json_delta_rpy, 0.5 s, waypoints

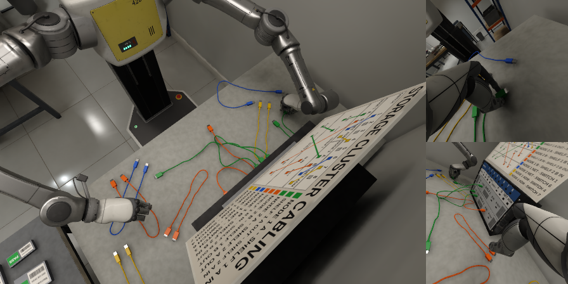R 620 -351 193, 13 22 -97, 66 71 25, 14, tips 15 29 134, 17 72 136, 7 47 80, -11 44 71. L 643 389 17, 0 0 -100, 98 18 0, 7, tips 16 -35 133, 19 -68 136, 7 -49 68, -11 -47 60. Base. Camera 830 -220 941, -29 24 -93, 65 76 -1

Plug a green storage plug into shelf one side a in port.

{"right": {"position": {"x": 0.0, "y": 0.1, "z": 0.0}, "thumb": {"thumb_x": 0.3, "thumb_y": -0.1, "thumb_z": 0.0}, "index": {"index_x": -0.1, "index_y": -0.3, "index_z": 0.0}, "middle": {"middle_x": -0.1, "middle_y": -0.9, "middle_z": -0.9}, "ring": {"ring_x": 0.0, "ring_y": 0.2, "ring_z": -0.5}}, "left": {"position": {"x": -0.3, "y": 0.2, "z": 10.7}, "grip": 0.15, "thumb": {"thumb_x": -0.5, "thumb_y": 5.7, "thumb_z": 1.2}, "index": {"index_x": -2.0, "index_y": -5.5, "index_z": -1.0}, "middle": {"middle_x": 0.0, "middle_y": 1.7, "middle_z": 11.8}, "ring": {"ring_x": 0.1, "ring_y": 3.0, "ring_z": 10.1}}}
